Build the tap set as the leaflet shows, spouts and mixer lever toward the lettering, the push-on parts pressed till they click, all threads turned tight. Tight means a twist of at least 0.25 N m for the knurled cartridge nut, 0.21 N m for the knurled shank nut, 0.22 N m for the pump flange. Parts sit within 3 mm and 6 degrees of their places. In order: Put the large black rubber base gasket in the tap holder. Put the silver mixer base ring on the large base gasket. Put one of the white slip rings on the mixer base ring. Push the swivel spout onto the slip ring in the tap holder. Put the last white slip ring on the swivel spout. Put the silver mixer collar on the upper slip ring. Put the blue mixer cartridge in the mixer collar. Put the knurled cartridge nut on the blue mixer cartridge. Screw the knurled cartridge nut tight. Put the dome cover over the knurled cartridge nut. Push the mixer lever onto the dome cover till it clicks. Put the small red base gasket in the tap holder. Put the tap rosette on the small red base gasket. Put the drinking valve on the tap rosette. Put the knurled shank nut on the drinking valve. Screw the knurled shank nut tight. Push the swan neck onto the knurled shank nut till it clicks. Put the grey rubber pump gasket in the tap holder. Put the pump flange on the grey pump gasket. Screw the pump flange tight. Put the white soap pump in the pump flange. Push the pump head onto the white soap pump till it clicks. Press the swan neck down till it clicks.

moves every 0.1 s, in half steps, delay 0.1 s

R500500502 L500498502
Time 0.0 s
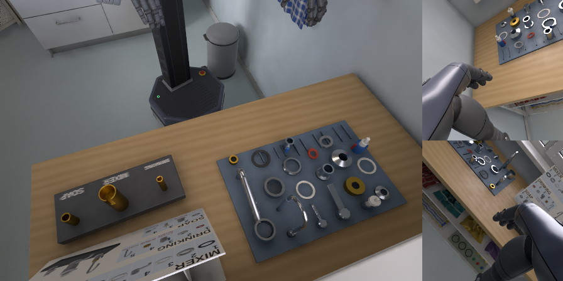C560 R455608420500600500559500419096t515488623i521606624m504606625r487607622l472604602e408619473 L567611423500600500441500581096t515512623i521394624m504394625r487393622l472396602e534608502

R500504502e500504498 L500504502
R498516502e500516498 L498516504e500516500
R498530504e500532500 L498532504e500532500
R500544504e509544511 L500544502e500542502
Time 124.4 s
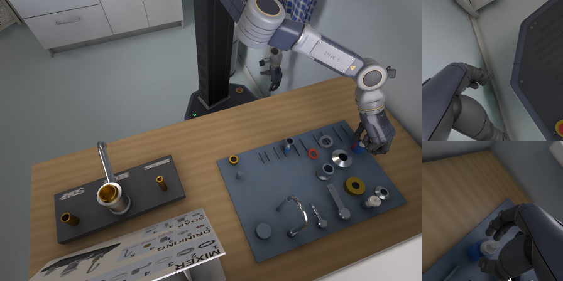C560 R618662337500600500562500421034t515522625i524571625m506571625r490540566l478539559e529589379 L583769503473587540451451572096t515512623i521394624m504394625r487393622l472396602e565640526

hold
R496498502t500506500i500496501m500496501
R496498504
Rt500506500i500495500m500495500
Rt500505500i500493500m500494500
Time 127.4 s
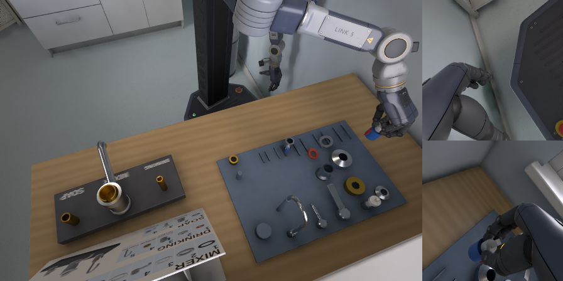C560 R617641338499600500563501422013t515532624i524560626m506560625r490543556l478541551e523577374 L581769503472587540451451572096t515512623i521394624m504394625r487393622l472396602e562640526

B489477511
B487472514
B484466517
B482461520
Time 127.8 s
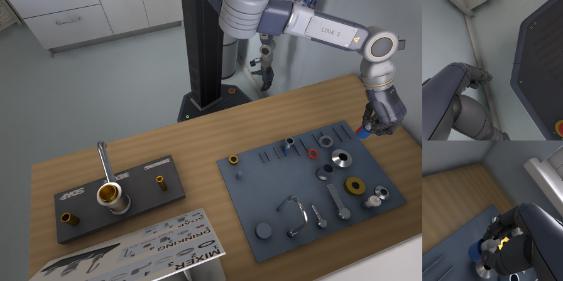C560 R609641340500600500566500425013t515532624i524560626m506560625r490543556l478541551e514577372 L566769504470587539448451570096t515512623i521394624m504394625r487393622l472396602e547640525

B481457522
B479452524
B477448526
B475445527
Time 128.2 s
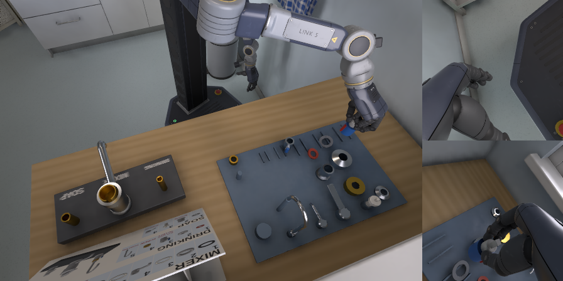C560 R596641343500600500572500431013t515532624i524560626m506560625r490543556l478541551e500577367 L539769502467587536442451565096t515512623i521394624m504394625r487393622l472396602e521640523

B474442528
B473440530
B472438531
B472436532
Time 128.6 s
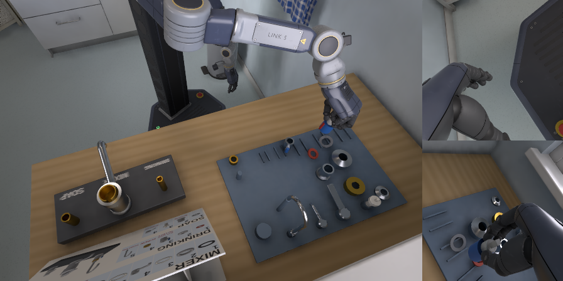C560 R581641345500600500577500437013t515532624i524560626m506560625r490543556l478541551e482577360 L512769499465587533437451560096t515512623i521394624m504394625r487393622l472396602e489640517

B472435532
B471435532
B471436532
B472436532
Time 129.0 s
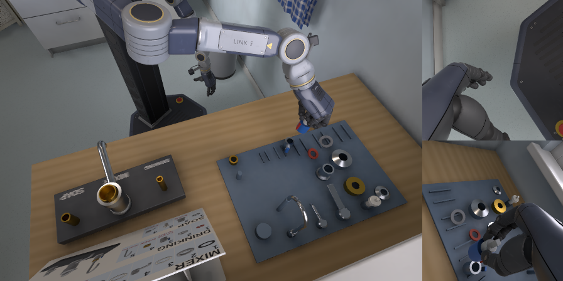C560 R564641345500600500583500445013t515532624i524560626m506560625r490543556l478541551e464577350 L479768491461587530431451553096t515512623i521394624m504394625r487393622l472396602e455640507

B473438531
B473440530
B474442529
B475444528
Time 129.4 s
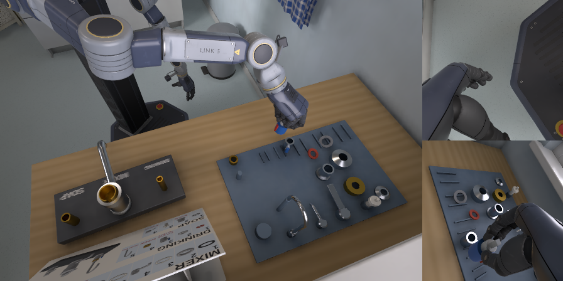C560 R548641344500600500588500453013t515532624i524560626m506560625r490543556l478541551e448577340 L450768481459587526426451547096t515512623i521394624m504394625r487393622l472396602e424641495

B477448526
B479453524
B481457522
B482461519
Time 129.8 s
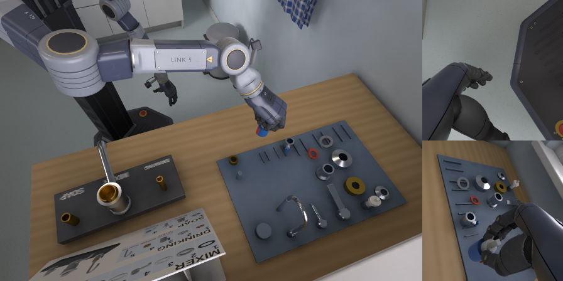C560 R534641341500600500592500460013t515532624i524560626m506560625r490543556l478541551e436577330 L425768470457587523423451540096t515512623i521394624m504394625r487393622l472396602e401641483

B484466517
B487471514
B489477512
R500498502 B492483509
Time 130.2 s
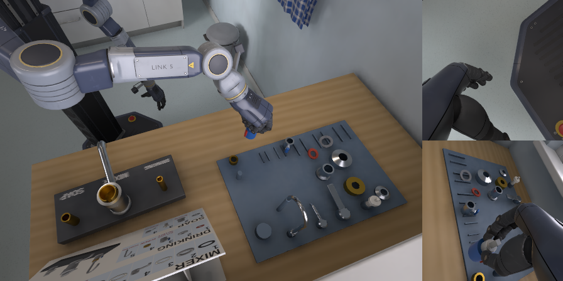C560 R528641340500600500593500464013t515532624i524560626m506560625r490543556l478541551e429577324 L414768464456587521421451537096t515512623i521394624m504394625r487393622l472396602e386641475

B495489506
B497494503
hold
hold
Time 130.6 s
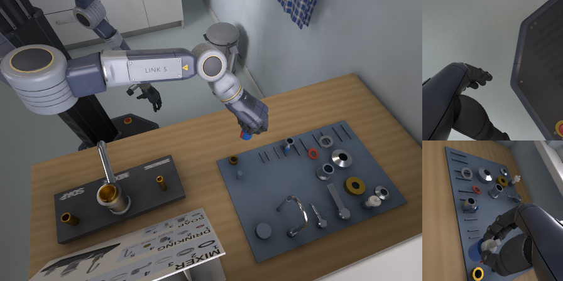C560 R526641339500600500594500465013t515532624i524560626m506560625r490543556l478541551e428577322 L410768463456587520421451536096t515512623i521394624m504394625r487393622l472396602e383641473

hold
hold
hold
R473490487500488500500
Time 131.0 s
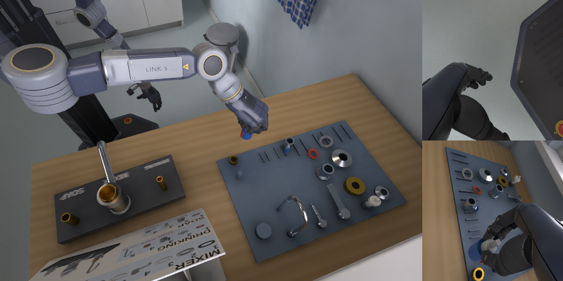C560 R526641340500600500594500465013t515532624i524560626m506560625r490543556l478541551e428577322 L411769463456587520421451536096t515512623i521394624m504394625r487393622l472396602e383640473

R443482471500474500500
R417476454500462500500i498487495m500492496
R400472445502452500500e400494399
R394468442502448500500e391498410
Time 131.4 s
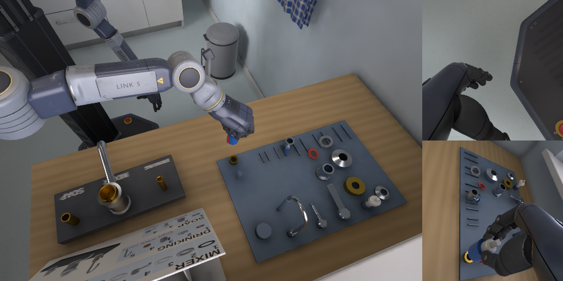C560 R510637331500600500600500492013t515532624i524560625m506560624r490543556l478541551e411576303 L411768463456587520421451536096t515512623i521394624m504394625r487393622l472396602e383640473

R392468442500448500500e389506426
R392468444500448500500e390512442
R392468444500446502500
R392468444500446502500
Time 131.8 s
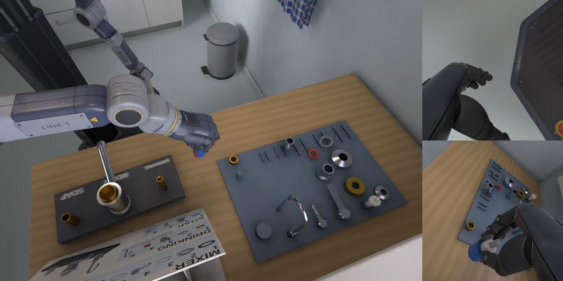C560 R486630318500600499595500531013t515532624i525559625m506560624r490543556l478541551e387578290 L410768463456587520421451536096t515512623i521394624m504394625r487393622l472396602e383640473

R392468442502448502500
R392468442502448502500e424512487
R392468444502446502500e435504492
R392468444500446502500e445500495
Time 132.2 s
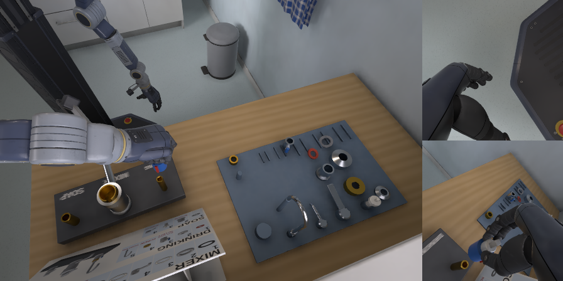C560 R463623305500600500576500565013t515532624i525559625m506560624r490543556l478541551e369581287 L410768463456587520421451536096t515512623i521394624m504394625r487393622l472396602e383640473

R394470444500446502500e454498498
R396478445500448502500e462496500
R405492451502452502500e468498501
R435518468502468502500e480508502
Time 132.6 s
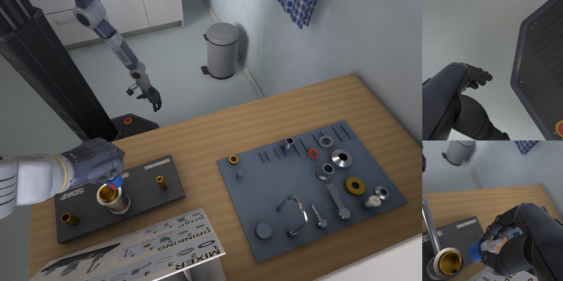C560 R440619293501600500546500589013t515532624i525559625m506560624r490543556l478541551e359581286 L410768463456587520421451536096t515512623i521394624m504394625r487393622l472396602e383641473

R468536485500484502500e490514503
R490528497
hold
hold
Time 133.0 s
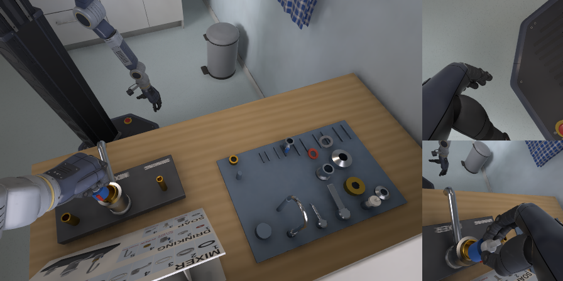C560 R436625291500600500539500592013t515532624i525559625m506560624r490543556l478541551e358583287 L410768463456587520421451536096t515512623i521394624m504394625r487393622l472396602e383641473

hold
R498498502
hold
R499504506
R501516514500498498500
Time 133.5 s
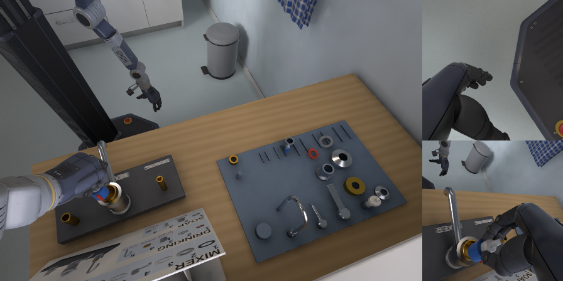C560 R436626292500600500539500592013t515532624i525559625m506560624r490543556l478541551e357584287 L410768463456587520421451536096t515512623i521394624m504394625r487393622l472396602e383641473

R502518516
hold
hold
hold
R498500502504508500500
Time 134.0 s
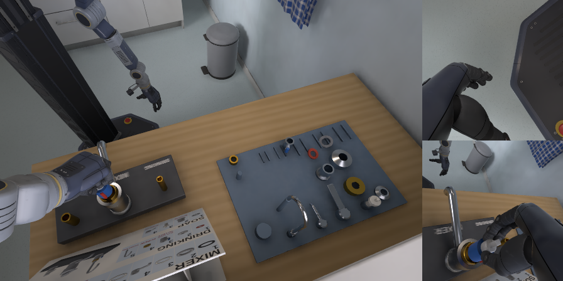C560 R437628293500600500539500592013t515532624i525559625m506560624r490543556l478541551e357585287 L410768463456587520421451536096t515512623i521394624m504394625r487393622l472396602e383641473

R498500500508516499500
R498504500508514499500t504520493i497486495
R498510500504508500500
R500512502
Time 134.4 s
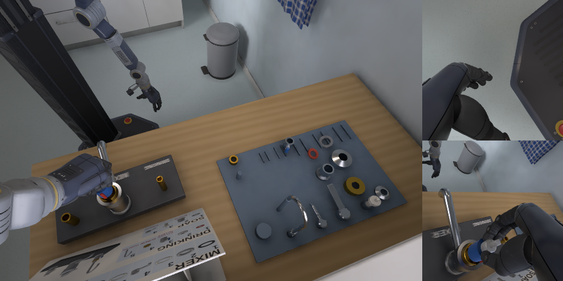C560 R436629293501600505547495588013t516532624i525559625m506560624r490543556l478541551e355588288 L410768463456587520421451536096t515512623i521394624m504394625r487393622l472396602e383641473

R500512502t504517494i497488495m499493497l500501500
R498508504t503514496i497490496m499495498
hold
R498498502
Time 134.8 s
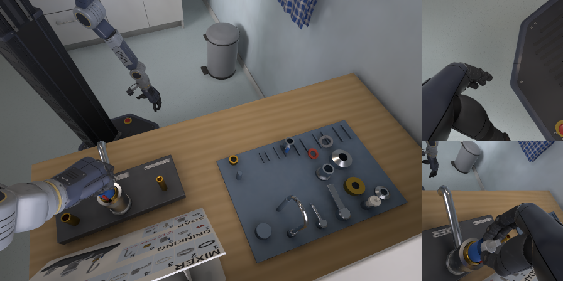C560 R437631293501600505547495588013t516532624i524560625m506560624r490543556l478542551e355589288 L410768463456587520421451536096t515512623i521394624m504394625r487393622l472396602e383641473

hold
hold
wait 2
R500496504
hold
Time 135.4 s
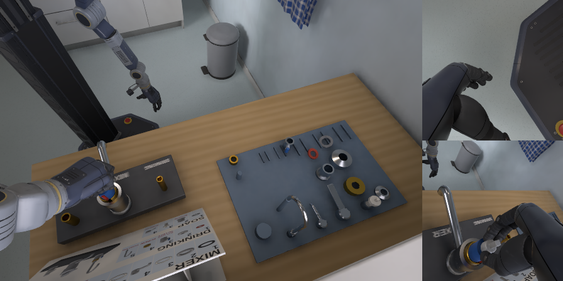C560 R437631293501600505547495588013t516531624i524560625m506559624r490543556l478542551e355589288 L410768463456587520421451536096t515512623i521394624m504394625r487393622l472396602e383641473

hold
hold
hold
R498514504e498500500
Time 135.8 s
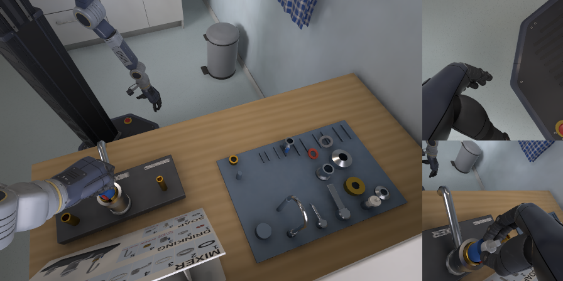C560 R437631293501600505547495588013t516531624i524560625m506559624r490543556l478542551e355589288 L410768463456587520421451536096t515512623i521394624m504394625r487393622l472396602e383641473

R498530504
R498530502
R498524502
R498512502t501515495
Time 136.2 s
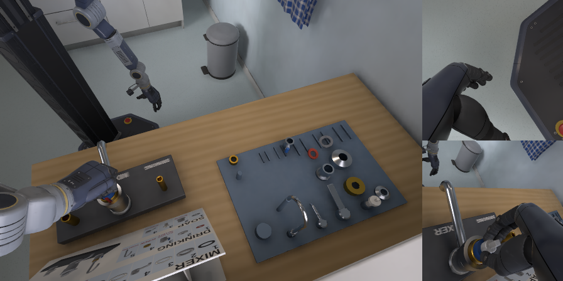C560 R437637293501600505547495588013t516531624i524560625m506559624r490543556l478542551e355592289 L410768463456587520421451536096t515512623i521394624m504394625r487393622l472396602e383641473

R498502502
hold
hold
R500498502t501510498i499493498m500497499
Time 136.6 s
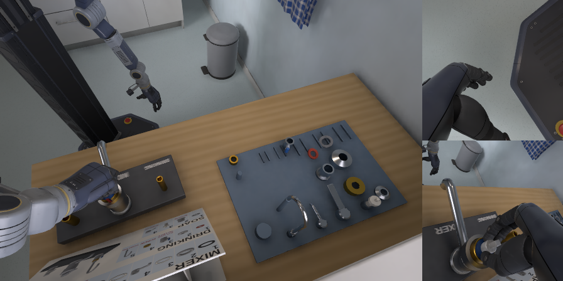C560 R436638293501600505547495588013t515531624i524559625m506559624r490543556l478542551e355592289 L410768463456587520421451536096t515512623i521394624m504394625r487393622l472396602e383641473

Rt500502500i500498500m500499500
Rt500499500i500501500m500501500
Rt500498500i500503500m500502500
Rt500497500i500504500m500504500
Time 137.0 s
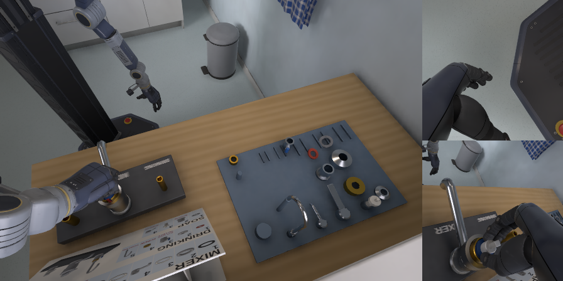C560 R437638293501600505547495588018t515529625i524562626m506561625r490543556l478542551e355592289 L410768463456587520421451536096t515512623i521394624m504394625r487393622l472396602e383641473

Rt500495500i500507500m500506500r500499501l500500501
Rm500506500r500498504l501498503
Rl501497504
Ri500502500r500499506l500499503
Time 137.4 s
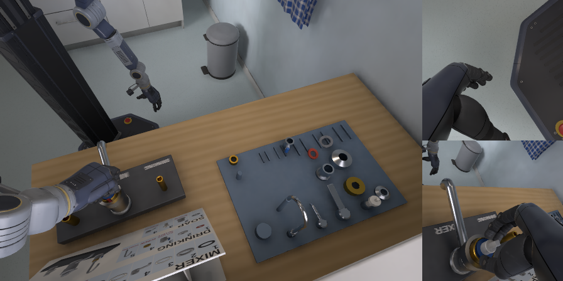C560 R437638293501600505547495588028t515525625i524568626m506567625r490541559l478540554e355592289 L410768463456587520421451536096t515512623i521394624m504394625r487393622l472396602e383641473

Rm501501501r500499505l500500502
Rr500499504l500500502
Rr500500502
Rt500501500r500500502l500500502
Rr500500502
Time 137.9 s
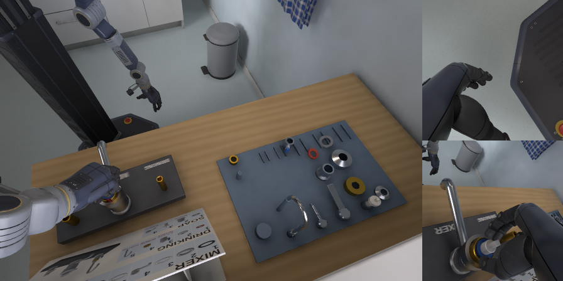C560 R437638293501600505547495588029t515524625i524569626m507568626r490540565l478540557e355592289 L410768463456587520421451536096t515512623i521394624m504394625r487393622l472396602e383641473

R498488502l500500502
R498460502
R498436502l501500501e501468492
R500432504l501499501e503466492
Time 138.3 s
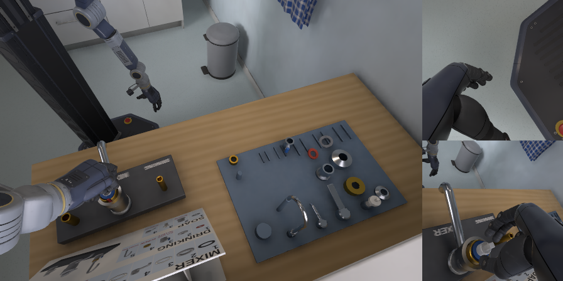C560 R437630293501600505547495588029t515525625i524569626m507568626r490540566l478540559e355588288 L410768463456587520421451536096t515512623i521394624m504394625r487393622l472396602e383640473

R500442504e503472494
R500468504
R498490502
hold
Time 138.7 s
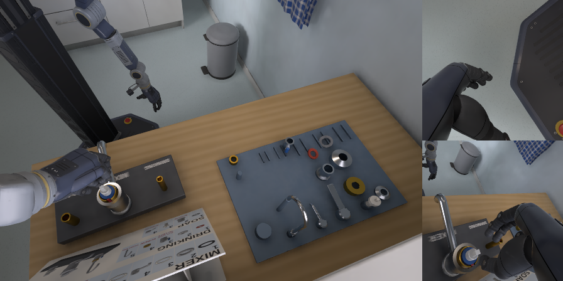C560 R437622293501600505547495588029t515525625i524569626m507568626r490540566l479539559e355584287 L410768463456587520421451536096t515512623i521394624m504394625r487393622l472396602e383641473

hold
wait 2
B502502500
B505505500
B510510500
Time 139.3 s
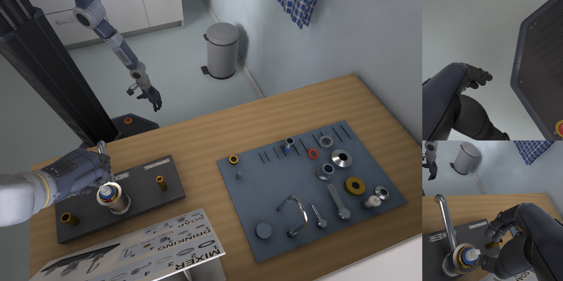C560 R437622294501600505547495588029t515525625i524569626m507568626r490540566l479539559e357585288 L412768463456587521421451536096t515512623i521394624m504394625r487393622l472396602e384641473

B515516500
B520521500
B525525499
B529529499
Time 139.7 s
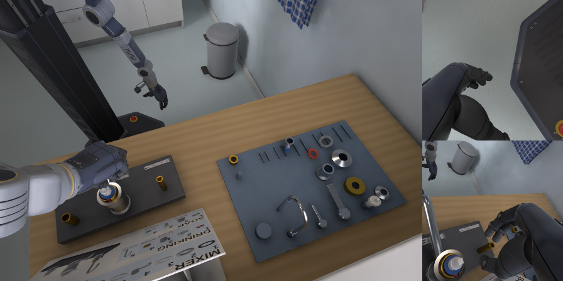C560 R449622298501600505547495588029t515525625i524569626m507568626r490540566l479539559e368585292 L423768468456587520421451536096t515512623i521394624m504394625r487393622l472396602e396641478

B532533500
B536537500
B539540499
B542543499
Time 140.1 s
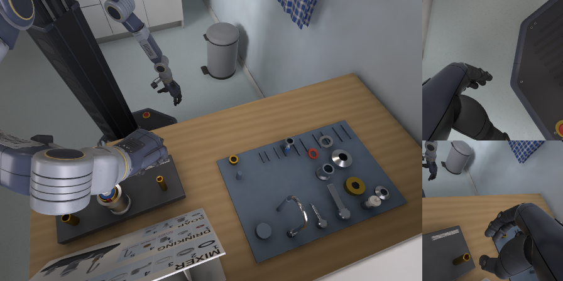C560 R470622306501600505547495588029t515525625i524569626m507568626r490540566l479539559e389585300 L444768476456587521421451537096t515512623i521394624m504394625r487393622l472396602e417641486

B545546500
B547547500
B547548499
B548550499
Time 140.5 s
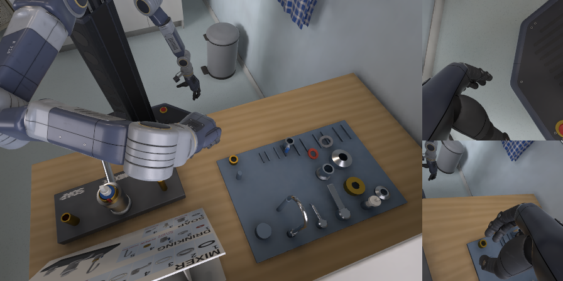C560 R498623317501600505548495588029t515525625i524569626m507568626r490540566l479539559e416585311 L472768486456587521421451537096t515512623i521394624m504394625r487393622l472396602e445641496

B549551499
B550550499
B549549500
B548549500
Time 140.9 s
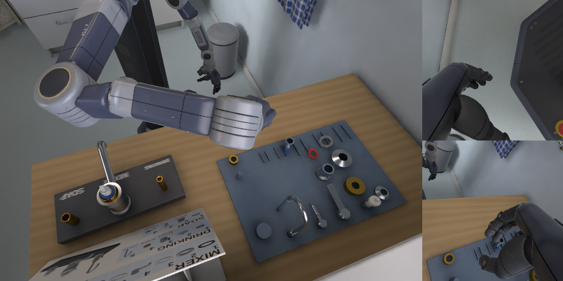C560 R527623328501600505548495588029t515525625i524569626m507568626r490540566l479539559e445585322 L502768497456587521421451537096t515512623i521394624m504394625r487393622l472396602e474641507

B546547499
B544545499
B541543499
B539540499
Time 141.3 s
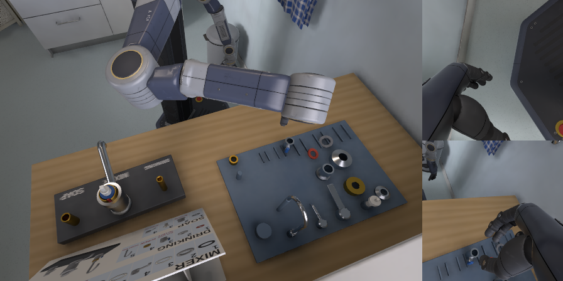C560 R553623338501600505548495588029t515525625i524569626m507568626r490540566l479539559e471585332 L528768507456587521421451537096t515512623i521394624m504394625r487393622l472396602e501641518

B536536500
B532533500
B528529500
B524525500
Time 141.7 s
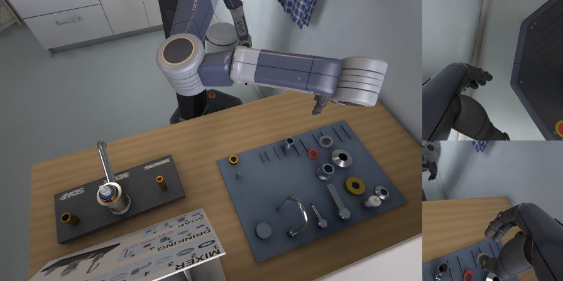C560 R573623345501600505548495588029t515525625i524569626m507568626r490540566l479539559e491585340 L548769515456587521421451537096t515512623i521394624m504394625r487393622l472396602e521641525

B520520500
B515515499
B510510499
B505505500
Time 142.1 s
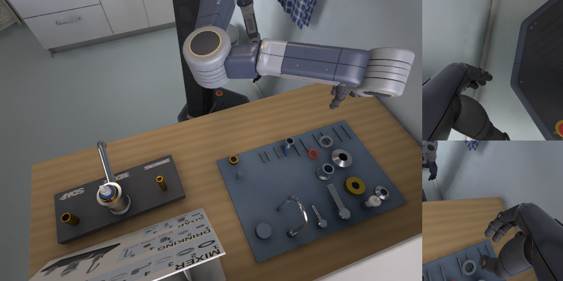C560 R582622349501600505548495587029t515525625i524569626m507568626r490540566l479539559e500585343 L558769518456587521421451537096t515512623i521394624m504394625r487393622l472396602e530641528

hold
hold
R501504494500516500500t500497500i500503500m500503500
R511512485500534500500t500489500i500511500m500512500
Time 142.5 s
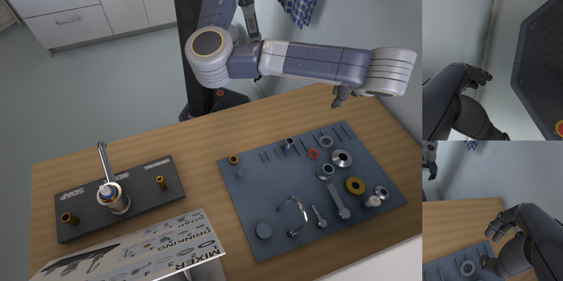C560 R582623348501600505552495585030t515525625i524569626m507569626r490540566l479539559e500585343 L558768518456587521421451537096t515512623i521394624m504394625r487393622l472396602e530641528

R514516479498550500500t500482500i500518500m500518500
R516520474498562502500e463506508
R515522470500568500500e459504510
R515520468498570500500e463504510
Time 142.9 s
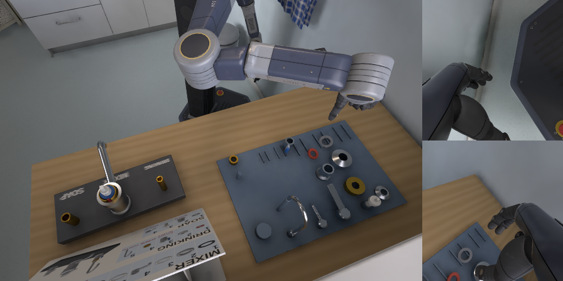C560 R586628341502600504584496554064t515508625i524587626m507586626r490540566l479539559e492587345 L558768518456587521421451537096t515512623i521394624m504394625r487393622l472396602e530641528

R517522470498570500500e469504509
R517522470498570500500e474496506
R517522470498570500500e482484502
R517520470498568500500
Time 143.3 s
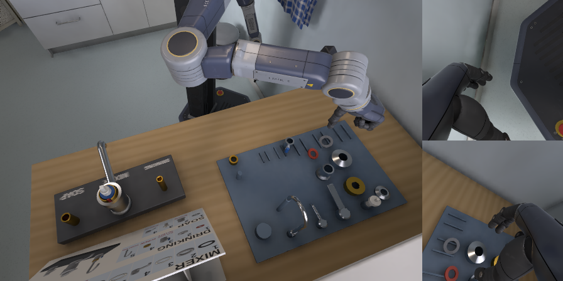C560 R590633334502600502600498503066t515507625i524587626m507587626r490540566l479539559e487586346 L558768518456587521421451537096t515512623i521394624m504394625r487393622l472396602e531641528

R517520470498568500500
R517522470498570500500
R517522470498570500500
R517522470498570500500
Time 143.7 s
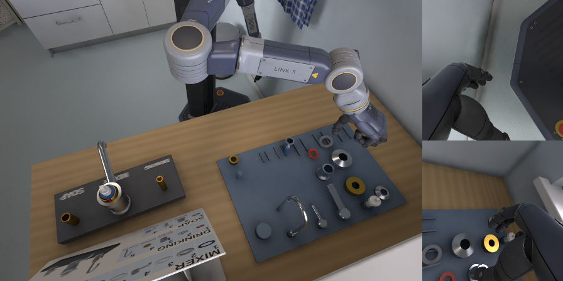C560 R594638327502600501588498452066t515507625i524587626m507587626r490540566l479539559e491583345 L558768518456587521421451537096t515512623i521394624m504394625r487393622l472396602e530641528

R517522470500570500500e553508491
R517522468500570502500
R517522468498570502500
R517522470498570502500
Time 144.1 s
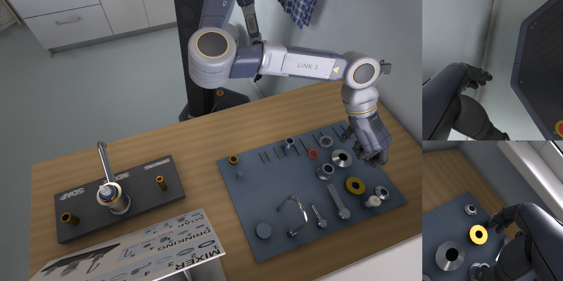C560 R598644319502600500551499414066t515507625i524587626m507587626r490540566l479539559e504587343 L558768518456587521421451537096t515512623i521394624m504394625r487393622l472396602e530641528

R517522468500570502500e583510502
R517522468500570502500e589508508
R517522470500570502500e592510515
R517524470500570502500e595512523
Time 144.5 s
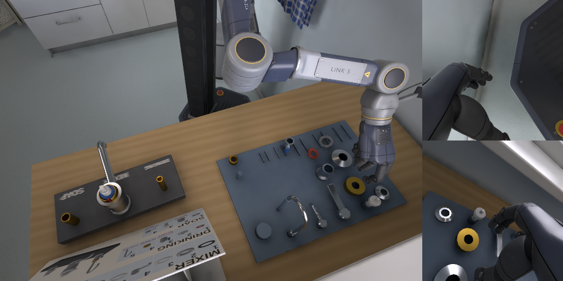C560 R602649312501600500499500400066t515507625i524587626m507587626r490540566l479539559e523589345 L558768518456587521421451537096t515512623i521394624m504394625r487393622l472396602e530641528

R517532470500568502500e598514533
R516544474500560500500e594516539
R507550485498538500500
R502546496498516500500
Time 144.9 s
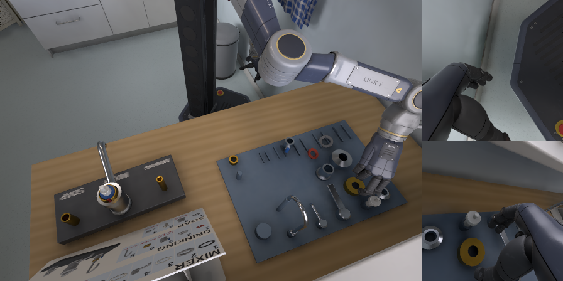C560 R605660306500600500457500410066t515507625i524587626m507587626r490540566l479539559e541593352 L558768518456587521421451537096t515512623i521394624m504394625r487393622l472396602e530641528

R498526500
hold
R498500502500500500500
hold
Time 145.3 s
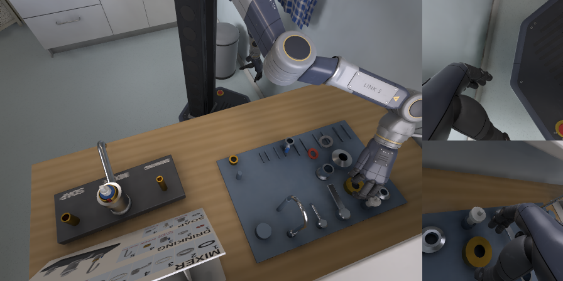C560 R605662306500600500456500410066t515507625i524587626m507587626r490540566l479539559e543595353 L558768518456587521421451537096t515512623i521394624m504394625r487393622l472396602e530641528

hold
hold
hold
R498518502
R500538504
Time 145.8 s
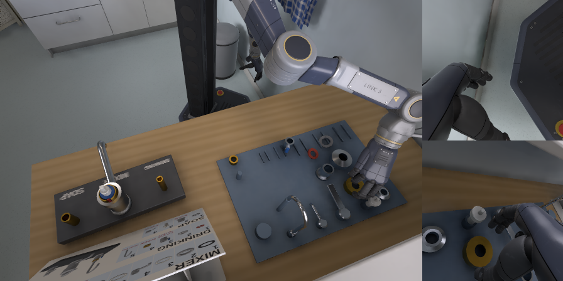C560 R605663306500600500456500410066t515507625i524587626m507587626r490540566l479539559e543595354 L558768518456587521421451537096t515512623i521394624m504394625r487393622l472396602e530641528

R501540506
R500530502
R498516502
hold
